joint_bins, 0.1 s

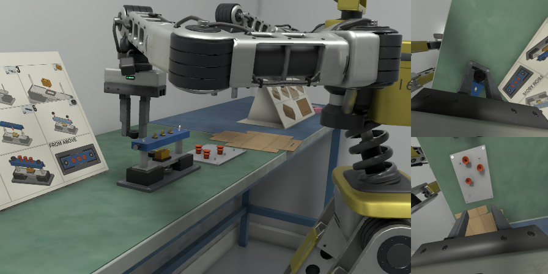R joints 86 79 -69 133 -78 103 -12, 300 -291 166, 0 0 -100, 92 -39 0, 51. L joints 87 32 -79 95 88 -99 143, 459 117 131, 0 0 -100, 98 -18 0, 25. Torso joints 399. Base. Camera 255 1020 331, 7 -97 -22, -100 -8 5

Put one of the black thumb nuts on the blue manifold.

128 128 128 128 128 128 128 117 129 121 128 126 128 127 139 0 128 128 128 128
